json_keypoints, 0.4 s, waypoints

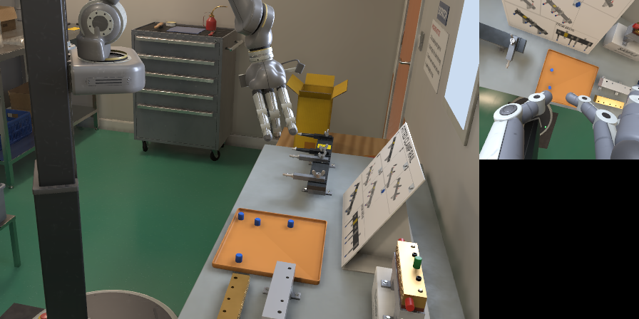R 455 -352 293, 20 -20 -96, -26 -95 14, 25, tips 0 -25 176, 30 125 157, 0 23 178, -30 122 159. Base. Camera -48 -1534 730, 30 87 -38, 95 -31 5
{"arm": {"points": [430.7, -327.7, 407.7, 460.7, -330.5, 289.4, 449.0, -373.0, 295.9], "thumb": [0.0, -25.0, 175.6], "index": [30.3, 125.0, 156.7], "middle": [0.0, 22.8, 177.6], "ring": [-30.3, 122.4, 159.1]}, "base": [0.0, 0.0, 0.000]}

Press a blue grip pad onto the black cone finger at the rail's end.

{"arm": {"points": [402.6, -352.5, 367.2, 428.3, -358.2, 247.9, 429.3, -402.5, 259.0], "thumb": [0.0, -25.4, 175.3], "index": [30.3, 124.6, 157.2], "middle": [0.0, 23.6, 177.8], "ring": [-30.3, 124.9, 156.5]}, "base": [0.2, 0.0, 0.000]}
